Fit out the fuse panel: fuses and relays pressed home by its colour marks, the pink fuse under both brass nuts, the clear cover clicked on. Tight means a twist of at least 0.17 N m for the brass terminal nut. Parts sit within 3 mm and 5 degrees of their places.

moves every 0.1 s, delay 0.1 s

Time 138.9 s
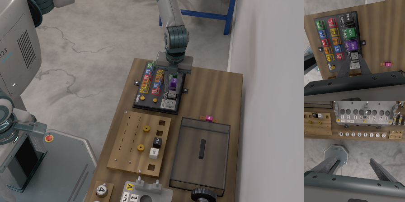C551 R425695353500600500468500405128e363658304 L521763480500600500598500478040e499681561

L487479454
L483487442500501500500
L481493434500502500500e515495439
L480497431
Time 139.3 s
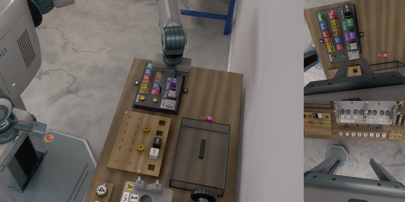C551 R425695353500600500468500405128e363658304 L518757468501600500597500477041e503678551

L480498430
L480499430500501500500
L480501432499502500500
L481503436
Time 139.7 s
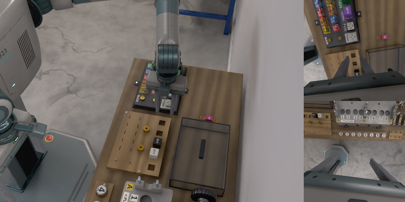C551 R425695353500600500468500405128e363658304 L512756446500600501597500476041e506677530

L484508445
L487512455499501500500
L491516470
L494516484500501500500
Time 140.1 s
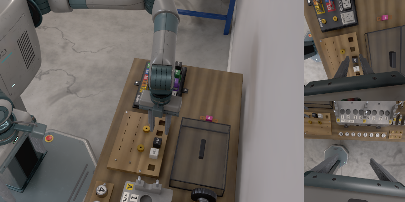C551 R425695353500600500468500405128e363658304 L507758427500600501597500474041e506679511

L497512494
hold
hold
hold
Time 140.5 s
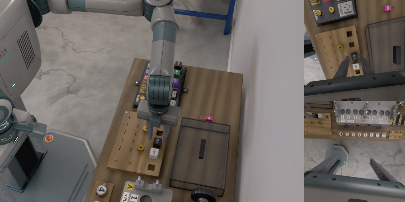C551 R425695353500600500468500405128e363658304 L506762422500600501596500473041e506682506

hold
hold
hold
L500499502
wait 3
L499505501
L498510501
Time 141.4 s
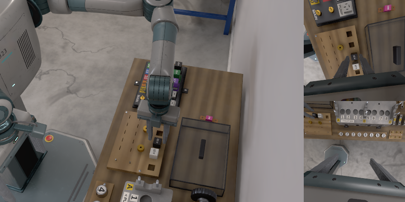C551 R425695353500600500468500405128e363658304 L506763422500600501596500473041e506682507

L498515501500499500500
L498515501e500506497
L499511501e499504497
L499505501500499500500
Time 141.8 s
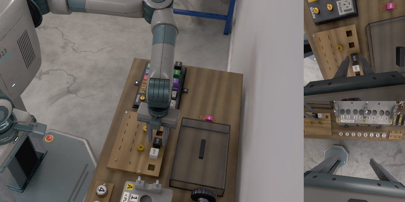C551 R425695353500600500468500405128e363658304 L506767422500600501596500474041e506684506

hold
hold
L499500501
L500500501499500500460
